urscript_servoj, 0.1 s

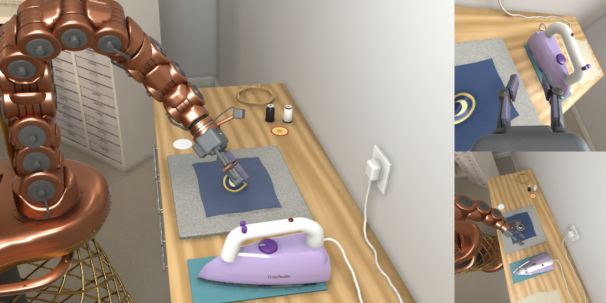R joints -7 2 13 35 76 -20 94, 526 -140 140, 51 -58 -63, -37 -81 45, 46. Torso joints 584. Camera 335 -1083 838, 14 83 -55, 99 -16 1
servoj([-0.1237, 0.0288, 0.2216, 0.6096, 1.3259, -0.3446, 1.6365])
rq_move(134)
set_torso([0.584])

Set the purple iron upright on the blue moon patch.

servoj([0.0045, 0.0248, 0.1732, 0.5952, 1.3810, -0.3059, 1.3061])
